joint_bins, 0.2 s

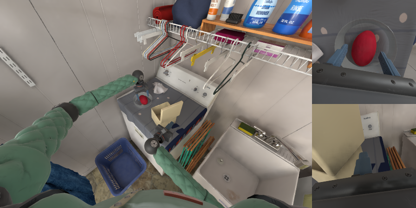R joints -3 13 -46 118 105 88 72, 568 -92 117, 79 -60 -12, -60 -80 1, 0. L joints 56 29 -66 79 -113 87 -106, 864 130 75, -6 -12 -99, -51 86 -7, 80. Torso joints 937. Head 1 47. Camera 143 5 780, 67 1 -74, 2 -100 0

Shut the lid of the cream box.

127 131 129 148 141 129 106 0 133 131 131 135 132 136 131 184 128 128 128
